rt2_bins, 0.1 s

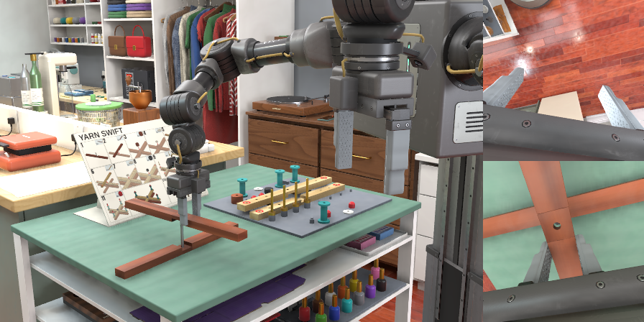R 455 -388 99, 0 0 -100, -84 -54 0, 35. L 402 410 420, 0 0 -100, 0 100 0, 110. Base. Camera 744 1009 600, -29 -93 -24, -95 30 -1

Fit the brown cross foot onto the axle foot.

0 128 128 126 128 128 128 255 128 128 128 128 128 128 0 128 128 128
